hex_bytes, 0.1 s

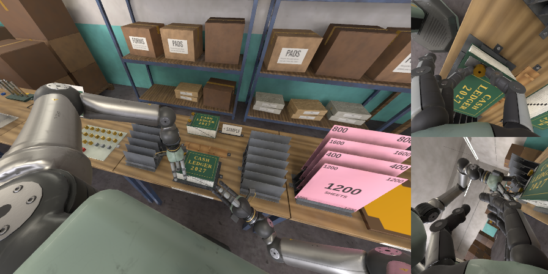R 57 559 213, -76 -41 50, -12 85 51, 32, tips 0 -27 146, 23 9 146, 0 23 147, -23 23 147. L -142 637 374, 0 100 0, -25 0 97, 18, tips 0 19 144, 23 -83 143, 0 -17 146, -23 -84 143. Base. Camera 750, 0 75 66, 100 0 0

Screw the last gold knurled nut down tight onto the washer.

800800800800800800BF58008008008008008008008008008008008008008008008017F8A83F9D80080080080082280E80080080080080E805800800800
